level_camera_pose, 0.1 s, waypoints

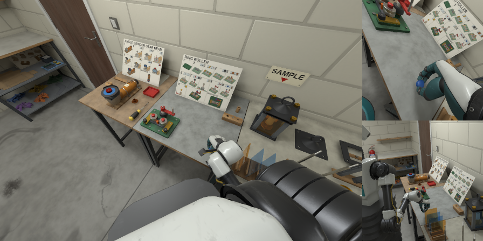R 161 647 306, 0 100 0, -7 0 100, 15, tips 14 31 124, 25 60 125, 7 62 125, -10 40 59, -21 39 53. Base. Head -22 52. Camera 701, 0 79 62, 100 0 0
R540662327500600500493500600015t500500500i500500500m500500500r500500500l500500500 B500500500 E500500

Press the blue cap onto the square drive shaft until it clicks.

R532650336500600500480500598001t503524491i497489496m499490496r500500499l500501498 E502500
